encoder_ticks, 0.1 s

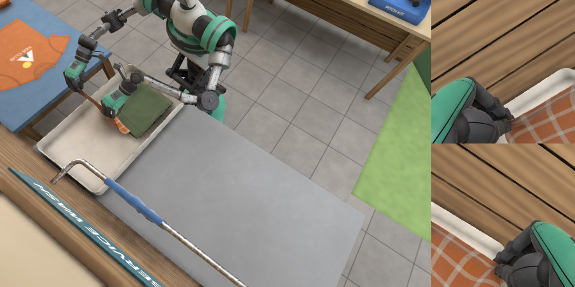R joints 57 39 -39 102 35 -64 37, 641 -145 237, 36 18 -92, 92 11 38, 0, tips 15 47 123, 22 52 126, 4 49 126, -13 47 122, -28 49 109. L joints 66 29 -52 103 21 -73 57, 629 48 244, 39 -16 -91, -92 0 -39, 0, tips 15 -47 124, 22 -53 126, 5 -50 126, -13 -47 122, -28 -49 109. Torso joints 252. Base. Camera 789 758 1234, -34 -23 -91, -65 75 6
2701,2492,1608,3213,2449,1324,2469,0,15,47,123,22,52,126,4,49,126,-13,47,122,-28,49,109,2797,2376,1455,3217,2289,1216,2697,0,15,-47,124,22,-53,126,5,-50,126,-13,-47,122,-28,-49,109,252,0,0,2048

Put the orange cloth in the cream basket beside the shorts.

2718,2460,1593,3144,2452,1341,2440,0,20,81,102,18,26,113,6,37,118,-13,47,122,-28,49,109,2799,2359,1453,3154,2300,1250,2676,0,21,-83,102,18,-26,114,5,-38,119,-13,-47,122,-28,-49,109,253,0,0,2048
